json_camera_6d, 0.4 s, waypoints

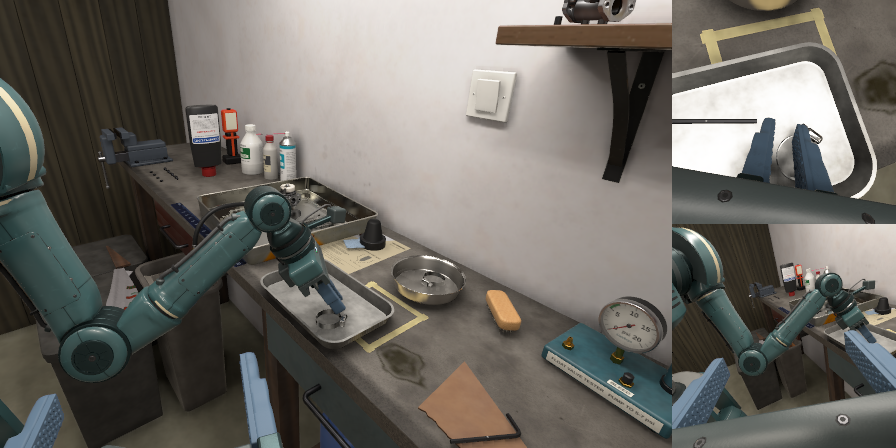R -117 111 252, -30 -34 89, 95 -13 28, 110. L 0 134 681, 50 75 43, 16 41 -90, 18. Camera 445, 3 -91 -42
{"right": {"position": [-0.117, 0.111, 0.252], "rotation": [-0.018, -0.931, -0.365, 0.953, -0.126, 0.276], "gripper": 0.110}, "left": {"position": [0.000, 0.134, 0.681], "rotation": [0.853, -0.516, -0.080, 0.161, 0.407, -0.899], "gripper": 0.018}}

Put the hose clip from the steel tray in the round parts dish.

{"right": {"position": [-0.117, 0.111, 0.252], "rotation": [-0.018, -0.931, -0.365, 0.953, -0.126, 0.276], "gripper": 0.110}, "left": {"position": [0.000, 0.140, 0.684], "rotation": [0.853, -0.515, -0.080, 0.162, 0.407, -0.899], "gripper": 0.018}}
